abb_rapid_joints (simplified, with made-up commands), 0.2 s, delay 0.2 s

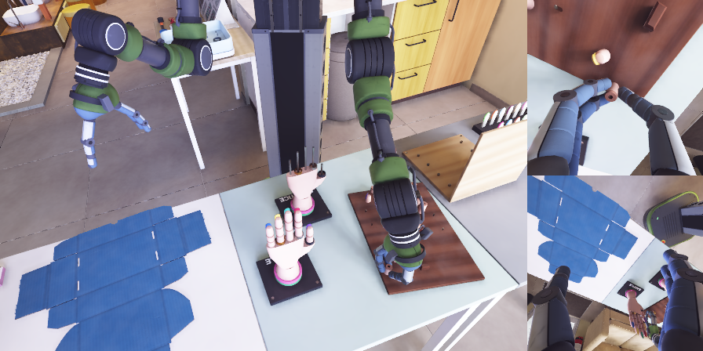R joints 3 14 115 -11 -91 -167, 565 -269 353, -1 0 -100, -94 35 0, 126, tips 0 -75 146, 12 74 147, -12 74 147. L joints 15 23 48 -21 -43 -142, 591 374 34, -9 -8 -99, 75 65 -12, 6, tips 0 11 145, 12 -14 146, -12 -11 147. Torso joints 800. Base. Camera 1031 237 792, -67 -24 -71, -24 97 -10
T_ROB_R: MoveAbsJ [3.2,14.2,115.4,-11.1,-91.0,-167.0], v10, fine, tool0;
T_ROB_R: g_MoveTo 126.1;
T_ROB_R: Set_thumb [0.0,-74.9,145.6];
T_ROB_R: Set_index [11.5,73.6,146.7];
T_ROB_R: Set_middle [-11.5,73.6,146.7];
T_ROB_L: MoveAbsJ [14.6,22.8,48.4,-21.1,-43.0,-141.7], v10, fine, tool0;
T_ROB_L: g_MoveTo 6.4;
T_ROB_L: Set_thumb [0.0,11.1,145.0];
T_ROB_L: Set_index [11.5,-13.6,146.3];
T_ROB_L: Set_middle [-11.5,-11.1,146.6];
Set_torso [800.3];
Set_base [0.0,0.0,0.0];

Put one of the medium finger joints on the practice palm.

T_ROB_R: MoveAbsJ [3.2,14.2,115.6,-11.1,-91.1,-167.0], v10, fine, tool0;
T_ROB_L: MoveAbsJ [13.0,13.5,72.7,-16.4,-56.7,-149.2], v500, fine, tool0;
T_ROB_L: g_MoveTo 0.0;
T_ROB_L: Set_thumb [0.0,4.0,142.0];
T_ROB_L: Set_index [11.5,-7.5,144.6];
T_ROB_L: Set_middle [-11.5,-5.3,144.3];
Set_base [0.0,-0.1,0.0];
